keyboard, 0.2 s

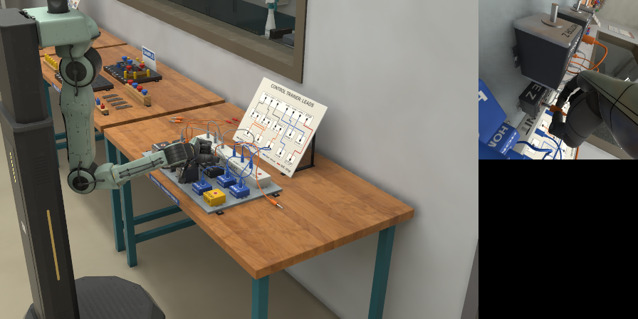R -76 992 2047, 86 34 39, -43 5 90, 0, tips 24 42 128, 27 69 131, 8 54 75, -13 52 68. Base. Camera 1078, 0 44 90, 100 -1 0

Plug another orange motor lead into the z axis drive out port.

> a2 f5
